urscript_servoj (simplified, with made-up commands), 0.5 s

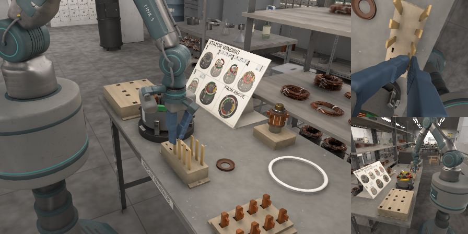R joints 63 39 114 0 27 -134, 252 -436 104, -1 1 -100, -94 33 1, 3. Torso joints 256. Base. Camera -292 -941 567, 65 60 -46, 68 -74 0
servoj([1.0986, 0.6850, 1.9965, -0.0054, 0.4709, -2.3309])
rq_move(246)
set_torso([0.256])
set_base([0.000, 0.000, 0.0000])

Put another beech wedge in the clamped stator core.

servoj([1.0972, 0.5668, 1.9976, -0.0052, 0.5873, -2.3209])
rq_move(255)
set_base([0.000, 0.000, 0.0001])
